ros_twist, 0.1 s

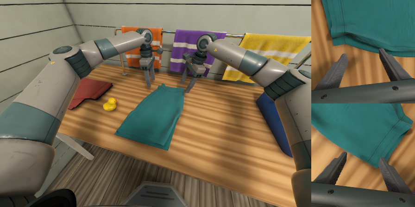R 697 -130 97, 5 19 -98, 96 28 10, 79. L 727 89 101, -2 -11 -99, -98 19 0, 77. Base. Head 5 45. Camera 138 7 491, 70 6 -71, 9 -100 0

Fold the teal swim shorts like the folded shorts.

right_twist: {linear: {x: 0.063, y: 0.014, z: -0.021}, angular: {x: 0.07, y: 0.14, z: -0.66}}
right_gripper: {position: 0.076}
left_twist: {linear: {x: 0.059, y: -0.078, z: -0.011}, angular: {x: -0.08, y: 0.06, z: 0.00}}
left_gripper: {position: 0.077}
cmd_vel: {linear: {x: 0.000, y: 0.000}, angular: {z: 0.00}}
head: {pan: 0.00, tilt: 0.00}
